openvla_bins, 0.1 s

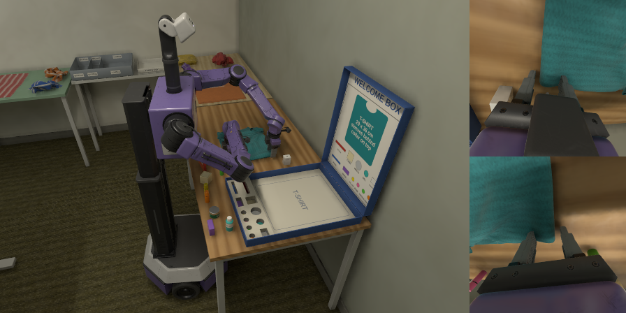R -24 9 1710, -4 71 70, 24 69 -68, 49. L 206 -26 1757, -3 71 71, -24 -69 68, 49. Base. Camera 1056, 0 -80 -59

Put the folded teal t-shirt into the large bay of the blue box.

128 128 129 128 128 128 133 128 128 128 127 128 128 132 128 128 128
